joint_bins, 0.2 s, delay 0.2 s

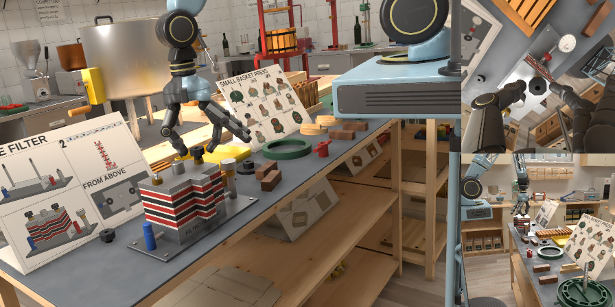R joints -9 31 26 124 -27 31 -156, 509 273 193, 0 -1 -100, -85 -52 1, 44, tips 0 -35 176, 30 125 157, 0 32 178, -30 125 157. Torso joints 659. Base. Camera -110 1036 472, 54 -79 -30, -84 -52 -13

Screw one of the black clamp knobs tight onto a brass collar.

126 128 126 128 130 127 134 56 128 129 128 128 128 128 128 128 128 128 128 128 128 128 128 128
